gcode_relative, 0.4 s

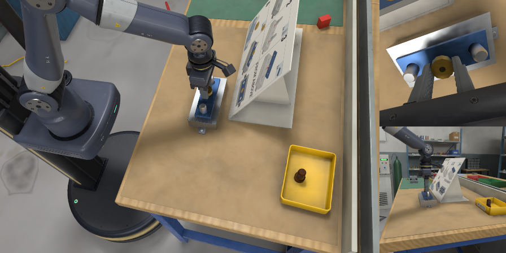R 508 139 944, 0 0 -100, -4 -100 0, 30. Base. Camera 694 -374 1678, -24 45 -86, 96 24 -15

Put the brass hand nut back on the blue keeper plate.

G91 G1 X-0.3 Y-0.7 Z-6.2 A0.0 B0.0 C0.0 S0.0
